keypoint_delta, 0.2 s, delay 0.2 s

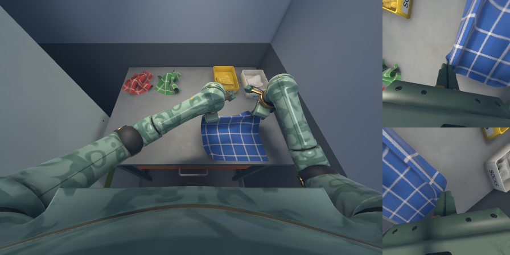R 299 493 361, 6 97 25, 41 -25 88, 2. L 80 493 353, 7 93 36, 16 34 -93, 2. Base. Head 0 60. Camera 1385, 0 87 50, 100 0 0

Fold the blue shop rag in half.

R502497491499501500501498508 L504497491493498507497500498 B500500500
